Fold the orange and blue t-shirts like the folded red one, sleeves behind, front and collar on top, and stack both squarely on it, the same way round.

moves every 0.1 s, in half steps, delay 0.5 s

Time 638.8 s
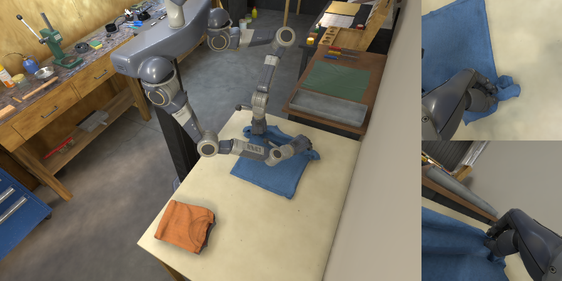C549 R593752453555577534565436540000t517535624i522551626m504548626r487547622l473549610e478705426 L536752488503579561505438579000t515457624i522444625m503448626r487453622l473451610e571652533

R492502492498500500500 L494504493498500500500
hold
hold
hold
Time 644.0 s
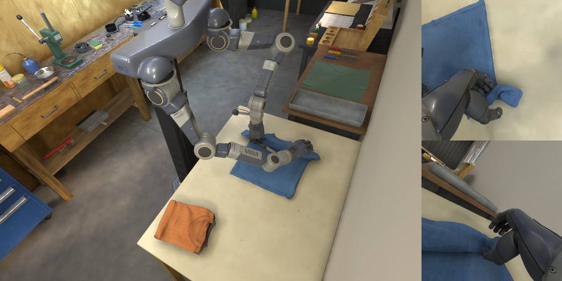C549 R589755447553578533566438542047t515516624i521577625m504577625r488577622l472579609e475706424 L532755482503581559504441581046t515484624i521422625m504423625r487422622l472421609e570657528

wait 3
Lm500500501
hold
hold
R496494501500502502500t500499500i500501500m500501500r500501500l500502500 L498498500
R494480499499504504500t500490500i500510500m500510500r500510500l500510500 L498488502496498499500m501499500e504488507
R487466497497508505500t500482500i500518500m500518500r500517500l500517497e471510480 L498476502492496500500e504480518
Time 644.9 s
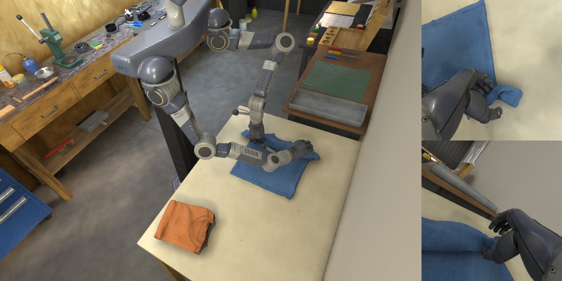C549 R589755447553578533566438542045t515517624i521577625m504577625r488578622l472579609e475705424 L533755482503581559504441581045t515483624i521423625m504423625r487422622l472421609e570657528

R482458494495510507500t500480500i500517500m500520500r500518500l500517495e464508475 L499470504492494500500
R478456493496512509500t500486500i500512500r500513499l500510496 L499468506492494500500m499500499
R473462489496516511500i500506500 L502468508490494500500
R470470486498518511500 L502470508490492500500
R465474481498520511500r500501500 L502476510490490500500
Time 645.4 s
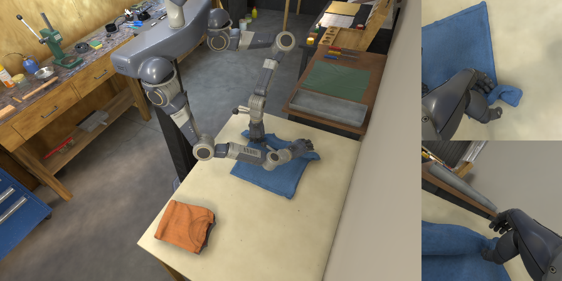C549 R589753447552580531569440541056t515512624i521583625m504583625r488583622l472586610e473706423 L533753482503582557503443582045t515483624i521423625m504423626r487422622l472421609e570656529

R458474476497520513500 L503480512489490498500
R453476471497522513500 L504480518489488498500
R450478466497524513500 L505480521489488498500
R447480462497526515500 L507480523489488498500
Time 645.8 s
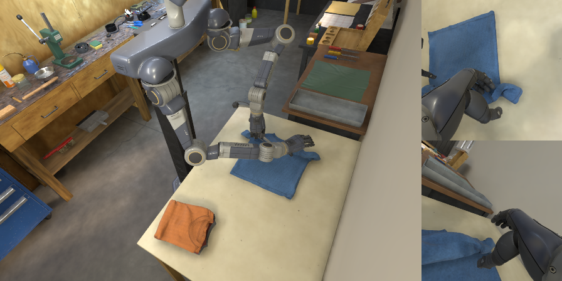C549 R584744444549584523577446535090t515494624i521599625m504599625r488599621l472600605e464709419 L533746483500586551499449586045t515483624i521423625m504423625r487422622l472421609e571652536

R446482460497526515500 L507482525489486498500
R446488460497526515500 L508484527489486498500e480488558
R447492462495524515500 L510484527487488497500e476484560
R450496466497524515500 L510486528487488497500
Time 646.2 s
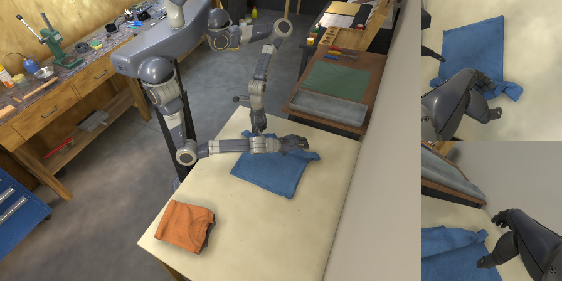C549 R575739438544589513586454522090t515494624i521599625m504599625r488600621l472600605e454712423 L534742486496590543491457590045t515483624i521423625m504423625r487422622l472421609e570649546

R452498469499526516500 L509488531489486498500
R455500473501526516500 L510490528489486498500
R460504474503526514500 L510492527489486498500
R462506474503524514500 L507494525489488496500
